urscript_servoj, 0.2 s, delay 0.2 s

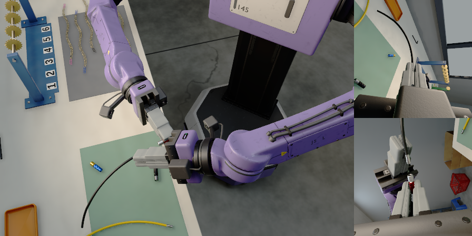R joints 61 52 114 106 131 14 26, 594 -40 960, 50 87 -2, -2 -1 -100, 9. L joints 106 22 65 70 6 -33 0, 666 -58 965, 31 -88 -37, -27 -45 85, 4. Torso joints 619. Camera 884 144 1571, -47 -26 -84, -49 87 0
servoj([1.0596, 0.8992, 1.9824, 1.8418, 2.2945, 0.2391, 0.4454]) # right
rq_move(231) # right
servoj([1.8575, 0.3791, 1.1290, 1.2239, 0.1085, -0.5735, -0.0036]) # left
rq_move(245) # left
set_torso([0.619])

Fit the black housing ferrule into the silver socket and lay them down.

servoj([1.0094, 0.8838, 2.0301, 1.8394, 2.2995, 0.2433, 0.3949]) # right
rq_move(255) # right
servoj([1.8690, 0.4110, 1.1264, 1.2742, 0.1141, -0.5572, 0.0046]) # left
rq_move(255) # left
